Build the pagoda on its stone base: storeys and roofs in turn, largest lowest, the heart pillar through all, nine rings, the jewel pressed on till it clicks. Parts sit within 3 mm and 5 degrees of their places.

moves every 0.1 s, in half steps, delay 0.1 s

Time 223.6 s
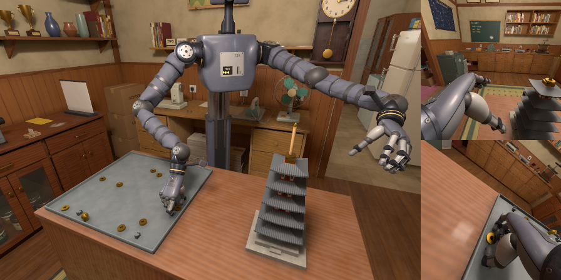C525 R467643403508600496461500408023t516521606i516573607m506543574r490541565l479539559e420568483 L604570374433571478498528596096t515512623i521394624m504394625r487393622l472396602e611535481

R500502500502500500500t501504500i501496500
Rt501505500
Ri501495500
Ri500496500
Ri500496500
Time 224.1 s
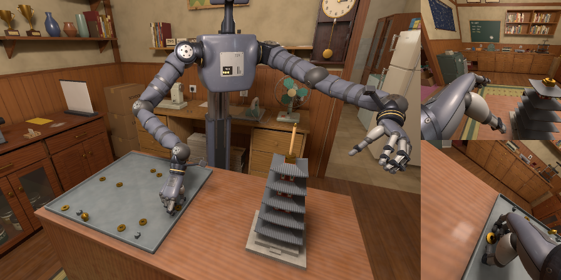C525 R467644403508600497461501408016t517525606i517569607m506543574r490541565l479539559e420568483 L604570374433571478498528596096t515512623i521394624m504394625r487393622l472396602e611535481

Rt500502501i500496501
Rt500503501i500496501
Rt500504500i500496500
Rt500500499i500499500 L500500500
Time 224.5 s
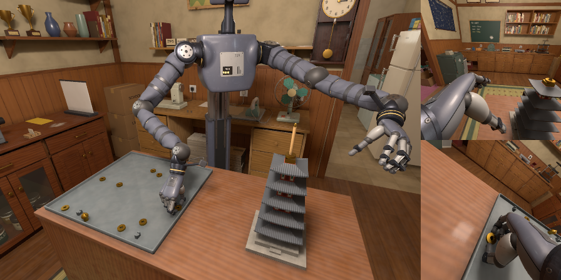C525 R467643403508600497461501408013t517527607i517565608m506543574r490541565l479539559e420568483 L604570374433571478498528596096t515512623i521394624m504394625r487393622l472396602e611535481

Rt500501499i500498499m500500499
Rt501503498i501496498m500500497r500500497l500500497
Rl501500497
R500498502t500504499i501495499m500500497r500500497
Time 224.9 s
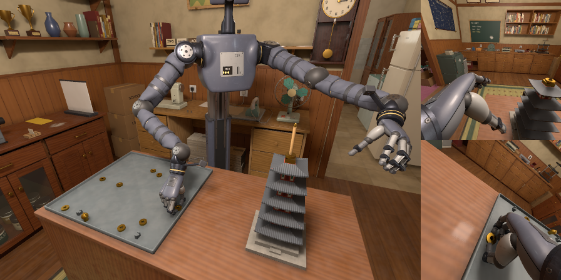C525 R467644403508600497461501408011t518528606i518564607m506543572r490541563l479539557e420568483 L604570374433571478498528596096t515512623i521394624m504394625r487393622l472396602e612535481

R500482500m500500497r500500497l501501497e490488496
R500460498498500500500m500500497e484480494
R504438498m500500497r500500497e480476494
R510424498500498500500i501495498m500500497r500501497l500500498e478472492
